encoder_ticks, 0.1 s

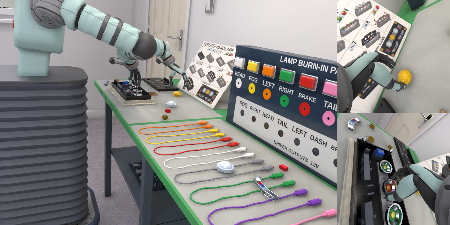R joints 71 31 -82 108 54 -69 77, 415 52 48, 0 0 -100, 70 71 0, 39, tips 12 12 104, 18 63 105, 4 64 105. L joints 80 27 -81 61 76 -47 45, 633 15 54, 0 0 -100, -86 50 0, 55, tips 12 -5 105, 18 -73 106, 3 -73 105. Torso joints 245. Base. Camera 34 -1283 381, 38 87 -31, 92 -37 7
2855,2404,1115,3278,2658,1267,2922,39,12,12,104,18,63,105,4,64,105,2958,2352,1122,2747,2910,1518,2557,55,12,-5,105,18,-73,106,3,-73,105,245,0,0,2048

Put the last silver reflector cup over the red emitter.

2848,2401,1113,3272,2648,1273,2919,24,13,25,103,18,55,103,3,58,104,2958,2352,1122,2747,2910,1518,2557,56,12,-5,105,18,-73,106,3,-73,105,245,0,0,2048
